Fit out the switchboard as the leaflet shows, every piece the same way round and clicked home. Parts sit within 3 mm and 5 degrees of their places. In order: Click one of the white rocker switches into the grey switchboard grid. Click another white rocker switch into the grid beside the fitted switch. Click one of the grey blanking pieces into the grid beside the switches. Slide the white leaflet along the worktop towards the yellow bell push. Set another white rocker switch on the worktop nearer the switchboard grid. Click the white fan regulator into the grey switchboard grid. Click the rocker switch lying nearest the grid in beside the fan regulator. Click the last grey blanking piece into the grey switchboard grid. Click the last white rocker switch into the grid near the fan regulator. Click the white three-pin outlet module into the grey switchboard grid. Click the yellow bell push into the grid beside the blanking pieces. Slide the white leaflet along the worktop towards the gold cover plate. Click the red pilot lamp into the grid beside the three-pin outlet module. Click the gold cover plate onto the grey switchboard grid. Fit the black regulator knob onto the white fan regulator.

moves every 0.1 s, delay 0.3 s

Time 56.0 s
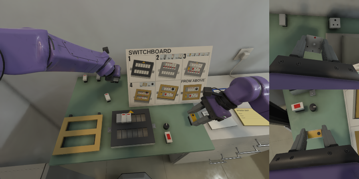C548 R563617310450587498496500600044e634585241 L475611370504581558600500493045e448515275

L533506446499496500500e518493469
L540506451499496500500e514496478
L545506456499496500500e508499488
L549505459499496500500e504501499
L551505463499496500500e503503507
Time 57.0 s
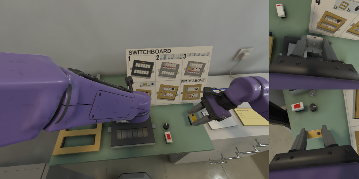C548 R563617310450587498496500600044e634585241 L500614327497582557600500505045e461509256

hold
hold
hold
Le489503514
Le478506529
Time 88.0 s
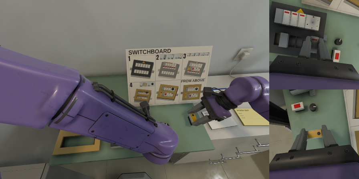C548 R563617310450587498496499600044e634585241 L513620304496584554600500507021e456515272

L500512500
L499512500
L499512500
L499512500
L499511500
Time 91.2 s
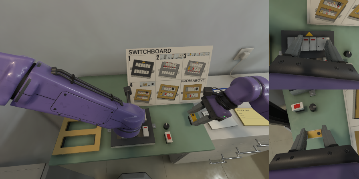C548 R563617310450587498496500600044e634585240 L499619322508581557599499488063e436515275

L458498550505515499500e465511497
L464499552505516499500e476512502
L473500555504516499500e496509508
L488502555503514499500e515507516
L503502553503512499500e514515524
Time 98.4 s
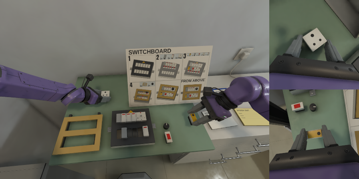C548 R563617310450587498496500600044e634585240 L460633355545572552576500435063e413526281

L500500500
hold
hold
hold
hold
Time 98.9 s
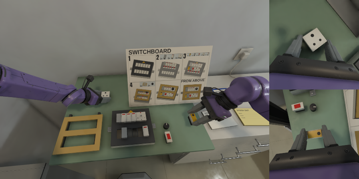C548 R563617310450587498496499600044e634585241 L460634355545572553576500435063e414526283

hold
L500500500500500500518
hold
L500499500
hold
hold
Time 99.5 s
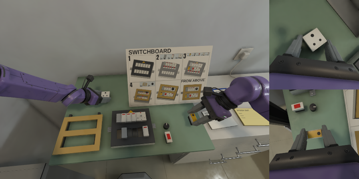C548 R563617310450587498496500600044e634585241 L460634355545572552576500435065e414526282

hold
L502498499499505501500e492503499
L503497501499510503500
L502496502499515504500e509498502
L502496502498518505500e530491505
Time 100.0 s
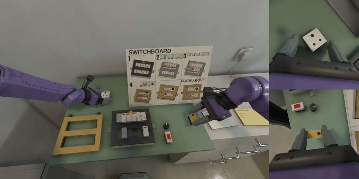C548 R563617310450587498496500600044e634585241 L460634355545572552576500435081e414526282

L503496500497521506500
L504495499496522507500
L503496499496521507500
L502495500496521506500
L501496500497521506491
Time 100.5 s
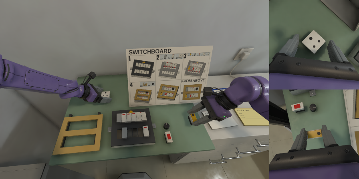C548 R563617310450587498496500600044e634585241 L461632356551576541560502420081e420525283

L501495501497522506500
L501495500497521506487
L502495500496521506500
L501495500497519506500
hold
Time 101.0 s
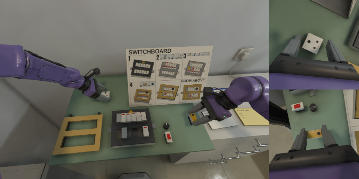C548 R563617310450587498496500600044e634585240 L462630355553582519530502405072e432525286

hold
L500500500500501500500
hold
hold
hold
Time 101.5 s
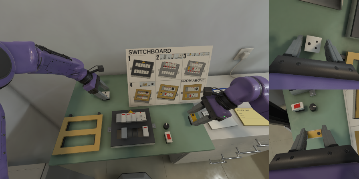C548 R563617310450587498496500600044e634585240 L462629355550587504508500400063e436527289

L500505500
L500510500500500500460
L500510500500500500460
L500506500500500500460
L499506500499500500490
L499506500499500500490
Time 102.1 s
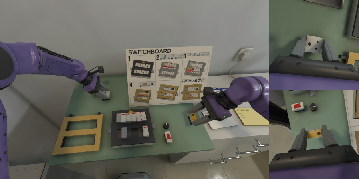C548 R563617310450587498496499600044e634585241 L463630356550586504507500400044e435528290

L500506500500500500490
hold
hold
hold
hold
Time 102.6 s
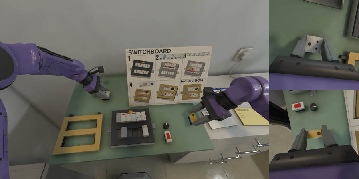C548 R563617310450587498496499600044e634585241 L462630356550586504507501400043e435529291

hold
L500503500499500500510
L500500500
L500497501500500500500
hold
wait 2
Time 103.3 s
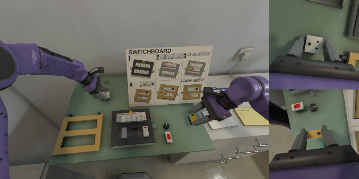C548 R563617310450587498496500600044e634585240 L463631355550586503507500400053e435529290

L500500500
hold
hold
hold
hold
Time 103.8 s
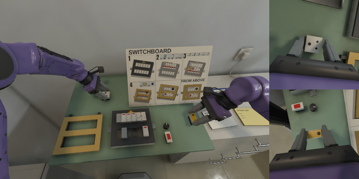C548 R563617310450587498496500600044e634585240 L463630355550586504507500400053e435528290

hold
L502500502501500499500
L507501505503499497500
L514501510506498495500
L522501515510497492500
L528499522513495489500
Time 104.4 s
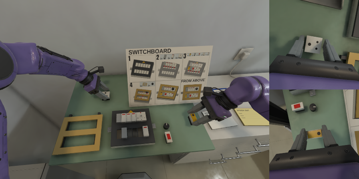C548 R563617310450587498496500600044e634585240 L463630356551586504507501400053e435528290

L532496527516493488500
L531492532518490487500
L528488535519486488500
L522485536518483490500
L513484535515480494500
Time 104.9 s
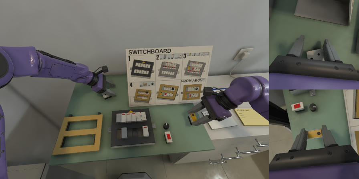C548 R563617310450587498496500600044e634585240 L474630364561576521515516402053e431531291

L503484531512478497500
L493485525507477500500
L484487515501478503500e456525494
L477489506495481505500e460523492
L474491495489485506500e463522490
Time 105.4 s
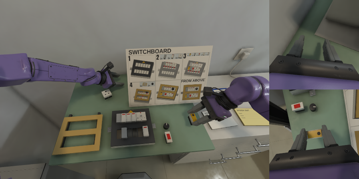C548 R563617310450587498496500600044e634585240 L481624379558561554542534416053e418537293

L474492485485490506500e464523488
L476492476482495505500e467522486
L479491469481499504500e470520485
L481489465480503502500e474518485
L484487463481506501500e477516485
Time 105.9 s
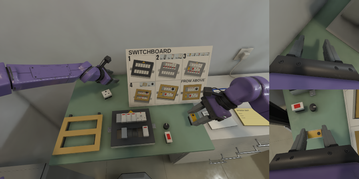C548 R563617310450587498496500600044e634585240 L473620380540569560559531425053e400548289

L487486464484508499500e480513485
L490486468486508498500e484512488
L492487474489507498500e488509490
L495490480492506498500e492507493
L497493488495504499500e495503495
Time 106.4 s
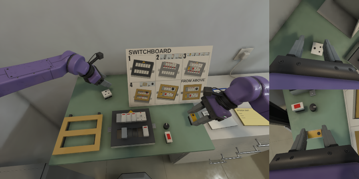C548 R563617310450587498496500600044e634585241 L464615365539584537555511417053e388555282

L500497494e498501498
hold
hold
hold
hold
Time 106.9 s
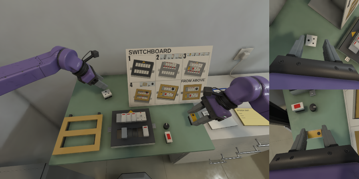C548 R563617310450587498496499600044e634585241 L462610357544587524548500412053e384558279

L502520505500500500509
L505536509
L505535508
L503519505
hold
hold
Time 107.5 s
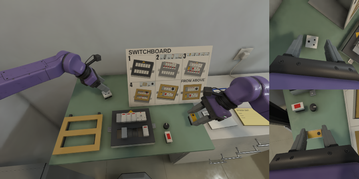C548 R563617310450587498496499600044e634585241 L463618359544587524548500412062e386560281

hold
hold
hold
L500516500500499500500
L500530500
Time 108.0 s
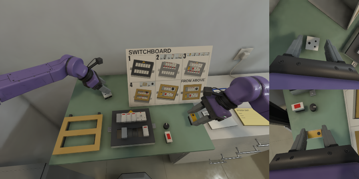C548 R563617310450587498496499600044e634585241 L463621360544587524548500412062e386561283

L500534499
L499526500
L499514500
hold
hold
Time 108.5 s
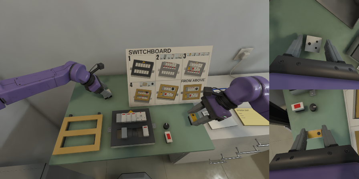C548 R563617310450587498496499600044e634585241 L464628360543587524549500413062e387564283

L500500500500500500460
L500500500500500500460
L500500500500500500460
L500500500500500500490
L500500500500500500490
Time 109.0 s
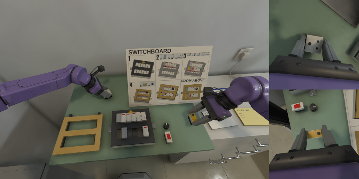C548 R563617310450587498496500600044e634585241 L463632360543587525549500413044e387565284

L500500500500500500490
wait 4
L500478500
L501458498
L509447489500502500500
L518456475500505500500
L528473463500508500500
L534488454500510500500
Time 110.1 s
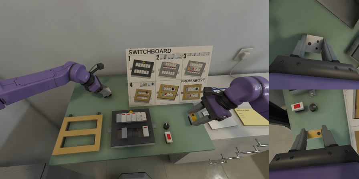C548 R563617310450587498496500600044e634585240 L463628360544587525549500413043e386563283

L538497449499512500500
L540500448499512499500
L540500447499512499500
L540500447500512499500
L539500447500512500500
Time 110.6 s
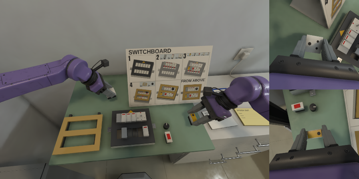C548 R563617310450587498496500600044e634585241 L475614344546587520539501408043e385557280

L539500447500512500500
L540500447499512500500
L539501448499511500500
L536508452499510499500
L530515459500509499500
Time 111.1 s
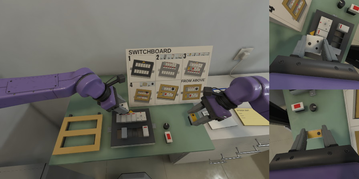C548 R563617310450587498496500600044e634585241 L492614321549587512522500403043e388555282

L519515473
hold
hold
hold
hold
